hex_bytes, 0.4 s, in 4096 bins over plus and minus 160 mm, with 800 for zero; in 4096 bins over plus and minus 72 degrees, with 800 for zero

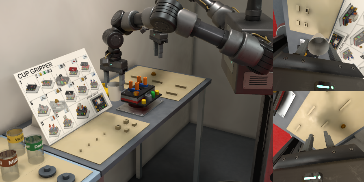R 111 557 1852, 0 100 0, -44 0 90, 36. L -95 583 1471, 1 100 0, -85 1 52, 63. Base. Camera 728, 0 38 92, 100 0 0

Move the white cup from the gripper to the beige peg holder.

800800800800800800ACB977830B12800800800728800800800
